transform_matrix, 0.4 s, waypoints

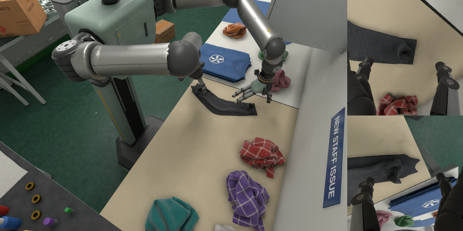R 321 202 856, 2 28 -96, -89 44 11, 126, tips 0 -74 145, 23 103 129, 0 72 147, -23 103 129. L 639 216 853, 0 1 -100, 89 46 0, 126, tips 0 74 145, 23 -102 129, 0 -72 147, -23 -102 129. Base. Camera 608 -506 1592, -32 49 -81, 87 49 -4
right matrix: -0.457 -0.889 0.017 0.321 -0.852 0.443 0.280 0.202 -0.257 0.114 -0.960 0.856; gripper: 0.126; thumb: 0.000 -0.074 0.145; index: 0.023 0.103 0.129; middle: 0.000 0.072 0.147; ring: -0.023 0.103 0.129
left matrix: -0.457 0.890 -0.004 0.639 0.890 0.457 0.007 0.216 0.008 -0.001 -1.000 0.853; gripper: 0.126; thumb: 0.000 0.074 0.145; index: 0.023 -0.102 0.129; middle: 0.000 -0.072 0.147; ring: -0.023 -0.102 0.129
base: 0.000 0.000 0.000

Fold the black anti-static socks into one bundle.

right matrix: -0.453 -0.891 0.030 0.321 -0.851 0.442 0.284 0.204 -0.266 0.104 -0.958 0.852; gripper: 0.098; thumb: 0.000 -0.059 0.145; middle: 0.000 0.056 0.147
left matrix: -0.457 0.890 -0.004 0.640 0.890 0.457 0.007 0.215 0.008 -0.001 -1.000 0.851; gripper: 0.099; thumb: 0.000 0.059 0.145; middle: 0.000 -0.055 0.147; ring: -0.023 -0.103 0.129
